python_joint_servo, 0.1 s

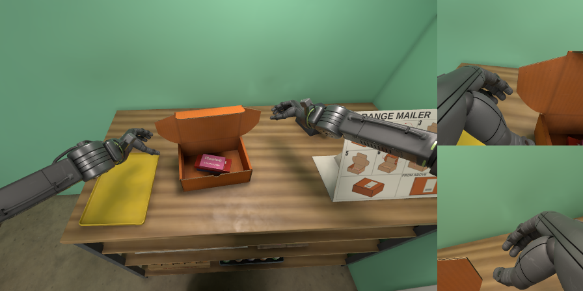R joints 75 58 -95 90 42 -13 110, 645 -221 185, 31 75 -58, 92 -38 0, 24, tips 13 21 105, 18 58 105, 4 57 105, -10 58 102, -23 60 92. L joints 41 61 -59 119 23 -47 109, 542 177 172, 32 -61 -73, -90 -43 -3, 65, tips 12 -1 105, 17 -78 105, 3 -78 105, -11 -79 102, -23 -79 90. Torso joints 804. Base. Head -3 49. Camera 131 -4 631, 65 -3 -76, -5 -100 0
right.servo_j([1.304, 1.007, -1.660, 1.572, 0.727, -0.226, 1.927])
right.gripper.move(0.024)
right.move_thumb(0.013, 0.021, 0.105)
right.move_index(0.018, 0.058, 0.105)
right.move_middle(0.004, 0.057, 0.105)
right.move_ring(-0.010, 0.058, 0.102)
right.move_little(-0.023, 0.060, 0.092)
left.servo_j([0.718, 1.062, -1.025, 2.085, 0.398, -0.829, 1.910])
left.gripper.move(0.065)
left.move_thumb(0.012, -0.001, 0.105)
left.move_index(0.017, -0.078, 0.105)
left.move_middle(0.003, -0.078, 0.105)
left.move_ring(-0.011, -0.079, 0.102)
left.move_little(-0.023, -0.079, 0.090)
torso.move(0.804)
base.move(0.000, 0.000, 0.000)
head.move(-0.052, 0.861)

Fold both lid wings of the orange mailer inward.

right.servo_j([1.305, 1.007, -1.660, 1.572, 0.727, -0.227, 1.926])
right.gripper.move(0.023)
right.move_thumb(0.012, 0.021, 0.105)
right.move_little(-0.023, 0.059, 0.092)
left.servo_j([0.614, 1.103, -0.931, 2.061, 0.284, -0.741, 2.127])
left.move_thumb(0.012, -0.001, 0.104)
left.move_little(-0.023, -0.078, 0.091)
